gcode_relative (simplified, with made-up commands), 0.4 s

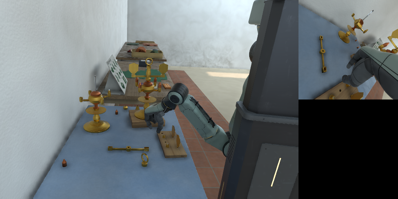R 156 419 100, 19 -7 -98, 57 82 5, 16, tips 19 32 149, 20 81 150, 8 52 89, -13 48 79. Base. Camera -787 351 602, 93 10 -35, 13 -99 5

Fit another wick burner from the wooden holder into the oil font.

G91 G1 X-17.4 Y-58.1 Z-31.2 A-0.2 B0.3 C2.3 S16.0
